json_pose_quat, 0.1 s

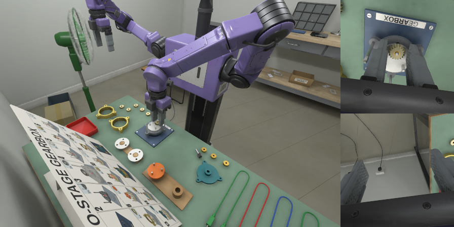R 363 -349 241, 0 0 -100, 0 100 0, 94. L 426 74 55, 0 0 -100, -1 100 0, 30. Camera 770 424 501, -59 -49 -64, -66 75 3
{"right": {"position": [0.363, -0.349, 0.241], "rotation": [0.000, 0.000, -1.000, 0.000], "gripper": 0.094}, "left": {"position": [0.426, 0.074, 0.055], "rotation": [0.001, -0.003, 1.000, -0.001], "gripper": 0.030}}

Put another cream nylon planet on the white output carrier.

{"left": {"position": [0.425, 0.074, 0.089], "rotation": [0.001, 0.008, 1.000, -0.001]}}
